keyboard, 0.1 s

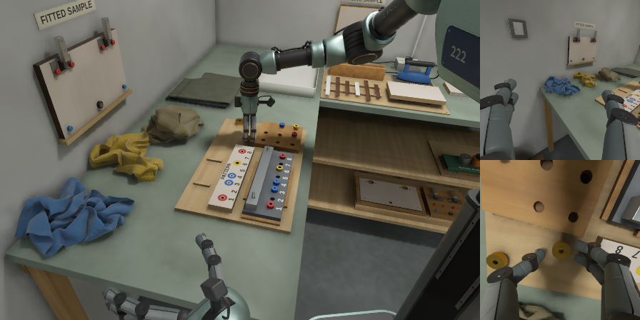R 42 591 944, 0 100 0, 8 -1 -100, 45, tips 0 -31 145, 12 30 147, -12 30 147. L -98 406 277, -71 7 70, 70 5 71, 126, tips 0 75 145, 12 -74 147, -12 -74 147. Base. Camera 635, 2 60 80, 100 -3 0

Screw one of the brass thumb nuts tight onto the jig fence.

R> a1 f4 x8 thumb 0 2 0 index 0 -2 0 middle 0 -1 0
